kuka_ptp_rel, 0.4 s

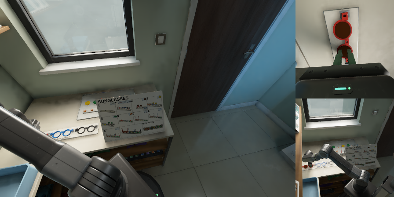R joints -21 69 59 0 52 -34, 677 171 29, 0 0 -100, 82 -57 0, 17. Torso joints 493. Base. Head -46 45. Camera -112 -58 777, 49 -51 -71, -72 -69 0

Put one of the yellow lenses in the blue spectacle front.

PTP_REL {A1 2.66, A2 -5.60, A3 1.23, A4 -0.04, A5 4.45, A6 -2.67}
GRIP(21.7)
